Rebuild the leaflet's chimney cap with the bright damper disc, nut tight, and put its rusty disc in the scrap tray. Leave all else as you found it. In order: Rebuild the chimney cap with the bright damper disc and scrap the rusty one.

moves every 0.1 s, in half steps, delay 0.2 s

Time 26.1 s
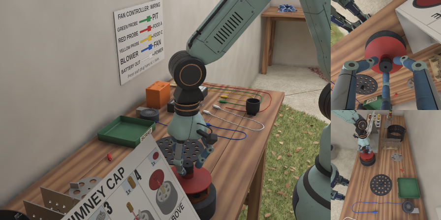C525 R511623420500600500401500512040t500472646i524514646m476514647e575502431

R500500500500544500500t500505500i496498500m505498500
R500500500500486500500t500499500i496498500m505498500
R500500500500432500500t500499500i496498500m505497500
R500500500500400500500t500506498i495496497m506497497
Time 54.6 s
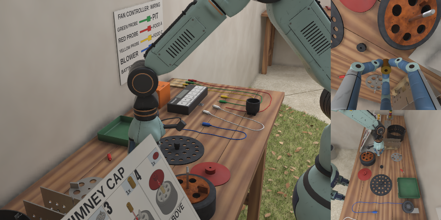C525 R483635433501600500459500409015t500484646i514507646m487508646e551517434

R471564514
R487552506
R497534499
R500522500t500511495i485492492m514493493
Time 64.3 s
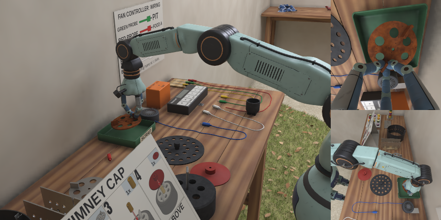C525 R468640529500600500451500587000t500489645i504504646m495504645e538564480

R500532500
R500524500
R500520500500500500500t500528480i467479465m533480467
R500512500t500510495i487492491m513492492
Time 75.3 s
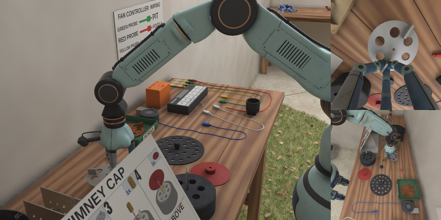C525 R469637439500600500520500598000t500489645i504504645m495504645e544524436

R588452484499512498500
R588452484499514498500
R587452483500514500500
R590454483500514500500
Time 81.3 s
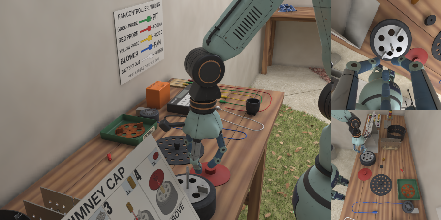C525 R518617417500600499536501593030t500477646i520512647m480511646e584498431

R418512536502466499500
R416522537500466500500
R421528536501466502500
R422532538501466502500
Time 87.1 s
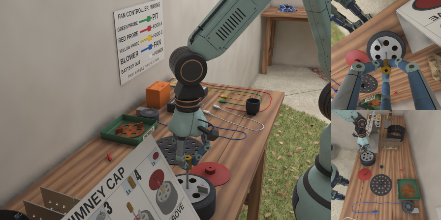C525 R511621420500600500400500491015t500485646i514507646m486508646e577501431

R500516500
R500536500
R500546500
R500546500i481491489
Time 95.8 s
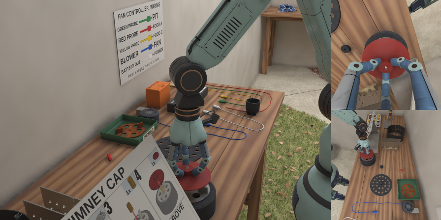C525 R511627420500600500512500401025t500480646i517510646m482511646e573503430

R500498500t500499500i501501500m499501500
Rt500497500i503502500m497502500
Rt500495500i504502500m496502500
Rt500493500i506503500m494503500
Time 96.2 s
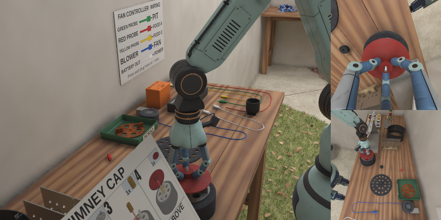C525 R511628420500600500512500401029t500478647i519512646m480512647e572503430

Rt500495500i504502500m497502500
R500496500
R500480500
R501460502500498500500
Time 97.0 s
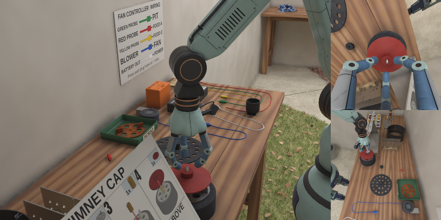C525 R510617422499600500519500402040t500472647i524514646m476514646e578501431

R462530552500468500500
R464538550500466500500
R467542548500466500500
R469544547501466502500
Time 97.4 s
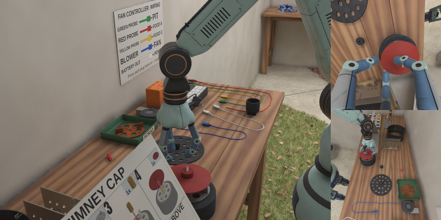C525 R502623434500600500545500411040t500472647i524514646m476514646e570504434

R469544547501466502500
R467544548501466502500
R466544547501468502500
R466540547503468501500
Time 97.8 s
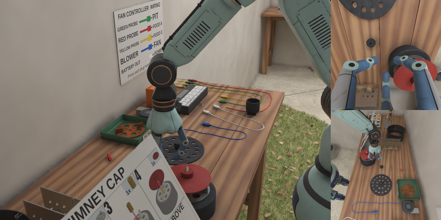C525 R495632443500600499564500423040t500472647i524514646m476514646e560511438

R471532543503472501500
R477522537500478500500
R486512522500486500500
hold
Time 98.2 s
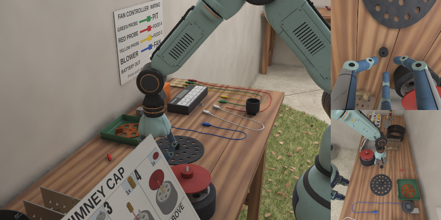C525 R489639452500600500578499438040t500472647i524514646m476514646e552517442

R500500500501500502500
hold
R501502502
R503516501
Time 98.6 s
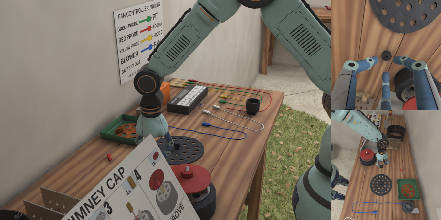C525 R488639453500600500580500439040t500472647i524514646m476514646e552518443

R504530502
R502538503
R501542502
R500538500
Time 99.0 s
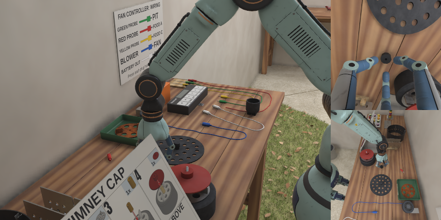C525 R489646453500600500580500439040t500472647i524514646m476514646e549520443

R500528500t500505500i496497500m504497500
R500516500
R500508500t500505500
R500504500t500505500i496498500m504498500
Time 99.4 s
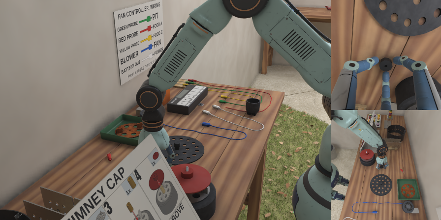C525 R489651453500600500579500439034t500475647i522512647m478513647e546523444

Rt500505500i496498500m504498500
Rt500501500i496498500m501500500
Rt500505498i495497498m506496498
R500498500t500514493i484491491m517490491
R500476500500498500500t500518491i480488487m522487487
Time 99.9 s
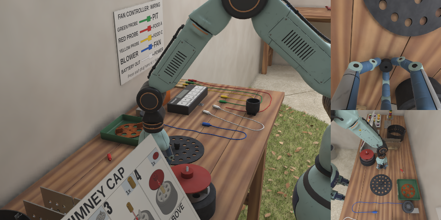C525 R489652453500600500579500439028t500478647i519511647m480512647e546523444

R501450497500492500500
R507424488500482500500i481489489
R516408477500474500500m520487488
R529408457500470500500t500517492i480489489m521487487
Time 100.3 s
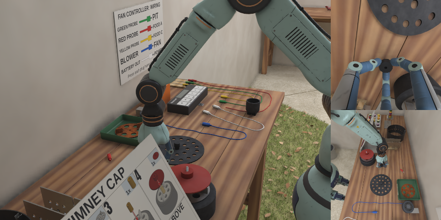C525 R489639452499600500585501447025t500480646i517510645m482511646e551518443

R541422439499468498500t500520490i478487487m524485485
R549440426499470498500t500522488i475486484m526484482
R554450418499470498500t500523488i474485483m528483481
R556458415499468498500
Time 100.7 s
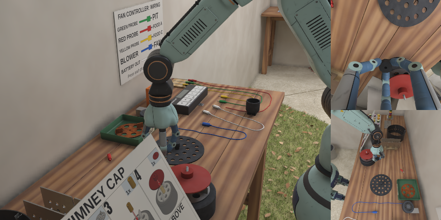C525 R497625441499600500594501465025t500480646i517510645m482511646e566507437

R554466416499470498500
R546478428499476498500
R534488446499482498500
R517496472499490498500
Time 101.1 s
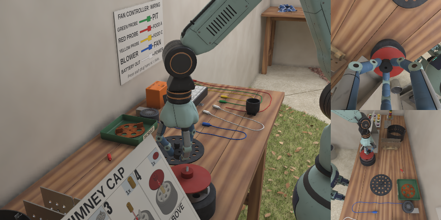C525 R509617423499600500599501486024t500480646i517510645m482511646e578501432

hold
R500500500
hold
R500500500500498500500t500522488m527482481
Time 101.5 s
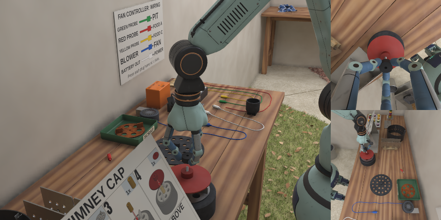C525 R511617420500600500600500490024t500480646i517510645m482511646e580500431

R499502498500494500500
R497506499500492500500
R497512499
R500518500
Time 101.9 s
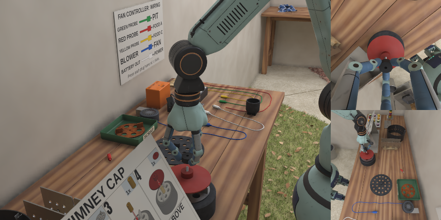C525 R511617420500600500600500494024t500480646i517510645m482511646e579500431

R500522500
R500522500
R500514500
hold
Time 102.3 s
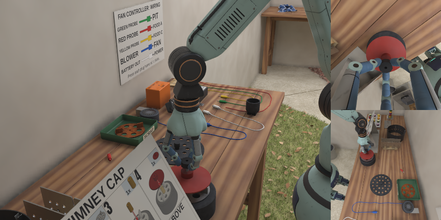C525 R511622420500600500600500494025t500480646i517510645m482511646e576501431

hold
R500502500
R500506500500506500500
R500506500500544500500
R500506500500586500500m526481481
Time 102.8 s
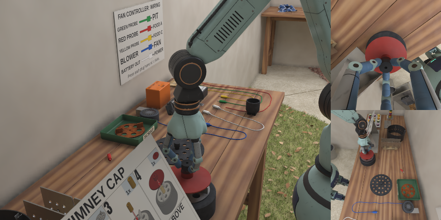C525 R511622420500600500600500494024t500480646i517510645m482511646e576502431

R500506500500606500500
R500506500500610500500
R499504498499612498500
R499504498499614498500
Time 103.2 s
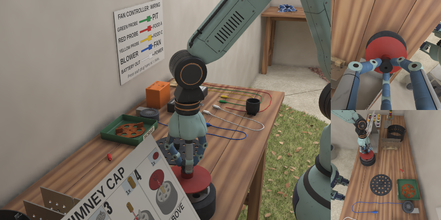C525 R511622420499600500578501437024t500480646i517510645m482511646e576501431

R498506501500612500500
R500506500500612500500
R497504499499612498500i473486483m525480482
R497504499499612498500
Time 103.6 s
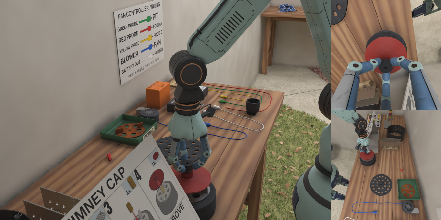C525 R511622420499600500506501400024t500480646i517510645m482511646e576501431

R498504501500610500500
R498504501498610501500
R498504501498612501500
R498504501500612500500
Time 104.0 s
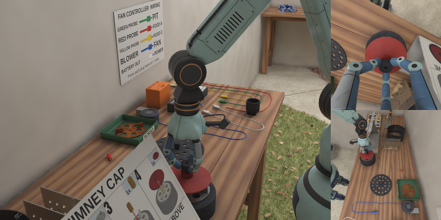C525 R511622420500600500424500436024t500480646i517510645m482511646e576502431

R498504501500612500500
R498504501498610501500t500517492i479489488m520485487
R498504501498612501500t500506498i493496497m507494497
R498504501500604500500t500499500i501501500m499501500
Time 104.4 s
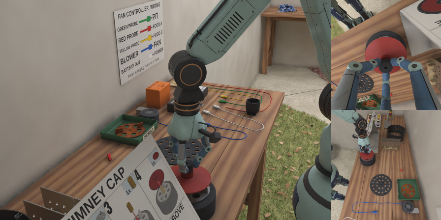C525 R511622420500600500400500502024t500480646i517510645m482511646e576502431

R498504501500568500500t500497500i503502500m497502500
Rt500496500i504503500m496502500
R501504502
hold
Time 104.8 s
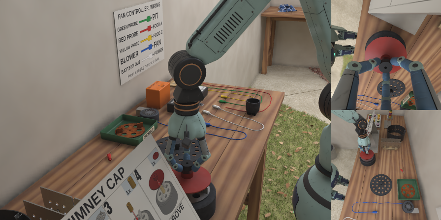C525 R511623420500600500418500558030t500477646i520511646m480512646e575502431

R500500500500494500500t500498500i502501500
R500498500500456500500t500498500i502501500m499501500
R500498500500414500500m498501500
R500500500500394500500t500499500
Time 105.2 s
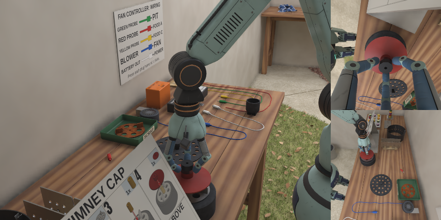C525 R511623420500600500415500553036t500474646i523513646m478513646e575502431

R500500500500388500500i501501501
R500500500502392499500
R500498500502392499500
R499500498500388500500
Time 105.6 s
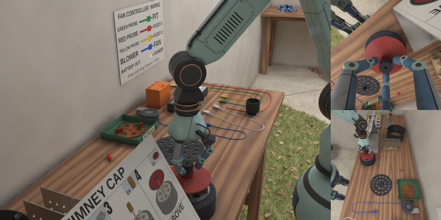C525 R511623420500600500405500469040t500473646i525514647m476514646e575502431

R500500500500390500500m500500501
R502500499500392500500
R502498499500390500500
R500498500501390502500
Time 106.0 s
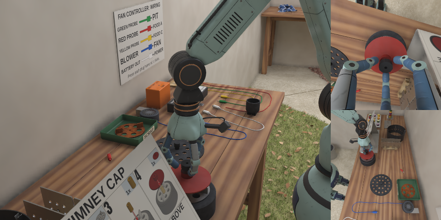C525 R511623420500600500450500413040t500473646i525514647m476514647e575502431

R500500500501390502500
R500500500502390499500
R500500500502390499500
R500500500500392500500
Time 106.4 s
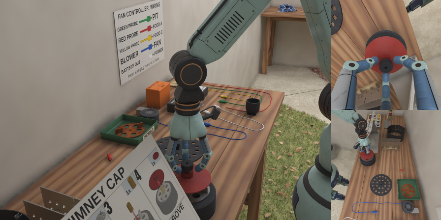C525 R511622420500600500530500405040t500473646i525514647m476514647e576502431

R500500500500390500500t500504501i495497500m505497500
R500498500500390500500
R500498500500398500500t500505500i495497500m505497500
R500500500501436502500t500506500i495497500m505497500
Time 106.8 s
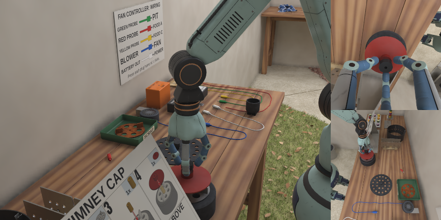C525 R511622420500600500594500467034t500475647i522512647m479512647e576502431

R500500500501486502500t500506500i495497500m505497500
R500500500500542500500t500502499i498499499m503499499
R500502500499588498500t500509495i487493493m514493493
R500502500500606500500t500518490i476487485m523486485
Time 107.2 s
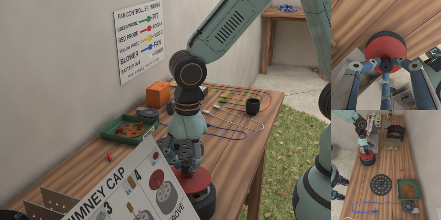C525 R511622420500600500599500488028t500479648i520511648m481511648e576501431

R500500500500612500500t500524487i470484480m529482480
R502500499498610501500t500522488m528483480
R501500502498610501500t500522488i470486481
R500498500500608500500
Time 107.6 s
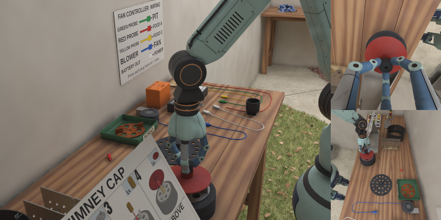C525 R511622420500600500562500421025t500480646i519509646m483510646e576502431

R502498499499610498500
R502498499500610500500
R500498500500610500500
R500498500500610500500
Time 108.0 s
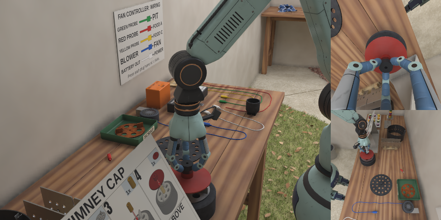C525 R511623420500600500484500401024t500480646i518509646m482510646e576502431

R500498500500610500500
R500500500498610501500
R500500500498612501500
R500498500500610500500
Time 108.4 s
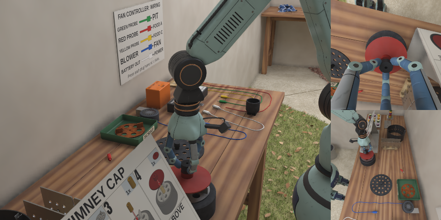C525 R511623420500600501417501444024t500480646i518509646m483510646e576502431

R500498500500610500500t500517492i477489487m522487487
R500500500498610501500t500506498i491496497m508495497
R500500500498602501500t500499500i501500500m499500500
R500500500500564500500t500497500i503502500m497501500
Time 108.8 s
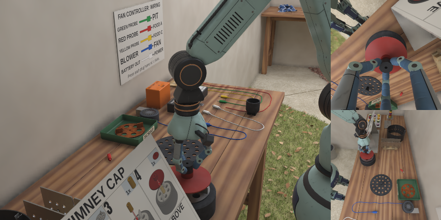C525 R511623420500600500403500523025t500480646i519509646m482510646e576502431

Rt500495499i504503499m496502499
R500500500500504500500t500494500i504504500m494503500
hold
Rm497502500
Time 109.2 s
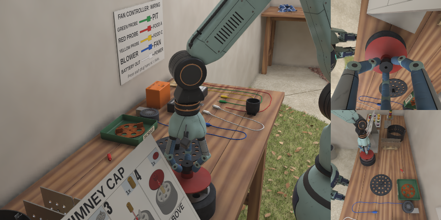C525 R511623420500600500419500558033t500476646i522511646m479512646e576502431

R500500500500492500500i500501500
R500500500500454500500
R500500500500412500500
R500500500500394500500
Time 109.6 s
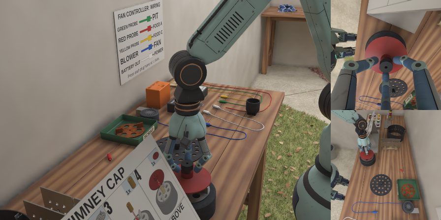C525 R511622420500600500415500553040t500472646i524514647m475514646e576502431

R500500500502392499500
R500500500502390499500
R499500498500390500500
R500500500500388500500
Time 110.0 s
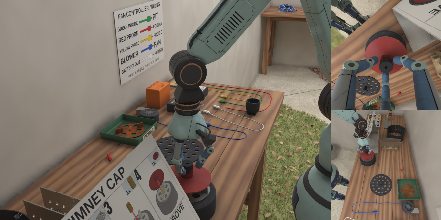C525 R511622420500600500402500478040t500472646i524514647m475514646e576502431

R500500500500390500500
R500500500500390500500
R500500500500390500500
R500500500503392501500
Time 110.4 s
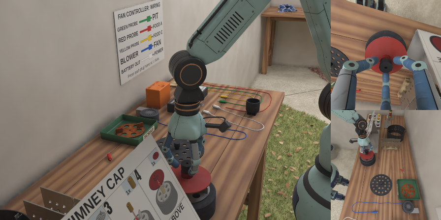C525 R511622420500600500450500413040t500472646i524514647m475514646e576502431

R500500500503392501500
R500500500500390500500
R500500500500392500500
R500500500500392500500
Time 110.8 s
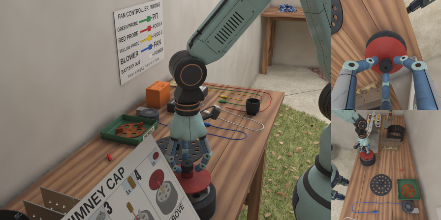C525 R511622420500600500530500405040t500472646i524514647m475514646e576502431

R500500500500390500500t500504500i496497500m504498500
R500500500500390500500
R500500500501398502500t500504500i496497500m504498500
R500500500501436502500t500504500i495498500m504498500
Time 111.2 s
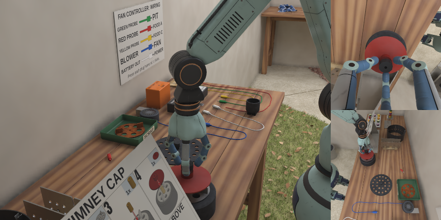C525 R511622420500600500590500457037t500474646i523513647m477513646e576502431

R500500500500484500500t500504500i495498500m504498500
R500500500500542500500t500504500i499500500m504498500
R500500500500588500500t500501500i498499499m500499500
R500500500500606500500t500509496i487493493m510493494
